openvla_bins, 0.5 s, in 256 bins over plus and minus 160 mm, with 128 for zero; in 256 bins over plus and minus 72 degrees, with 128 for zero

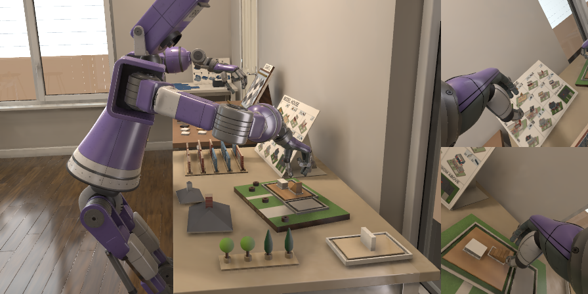R 262 86 1506, 5 96 26, 93 -14 33, 34, tips 15 22 124, 24 71 126, 6 71 126, -10 40 66. L 76 -256 1933, 43 89 15, -87 37 33, 36, tips 15 -21 124, 24 -72 126, 6 -72 125, -10 -40 66. Base. Camera 592, -2 -96 -27

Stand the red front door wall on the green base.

113 109 74 131 128 121 90 128 128 128 128 128 128 128 128 128 128 128 128 90 163 141 130 116 136 96 128 128 128 128 128 128 128 127 128 128 128 128 128 128 128
